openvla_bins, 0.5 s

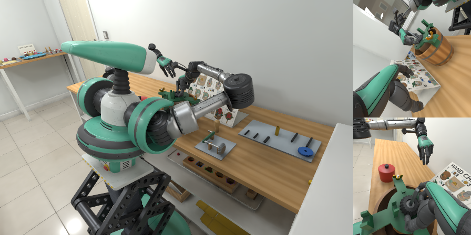R 9 -136 1110, -30 84 45, -13 -51 85, 37, tips 14 11 117, 15 82 117, 6 44 69, -10 42 60, -22 41 54. L -45 -288 1344, 45 78 44, -48 -20 85, 76, tips 16 -1 124, 24 -93 126, 6 -92 125, -10 -40 66, -21 -39 60. Base. Camera 669, -9 -85 -52

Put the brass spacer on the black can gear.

141 102 113 127 128 129 104 129 128 128 129 130 128 128 128 131 128 128 129 129 127 130 128 128 128 128 128 128 202 128 128 128 128 128 128 128 128 128 128 128 128 128 128 128 128 128 128
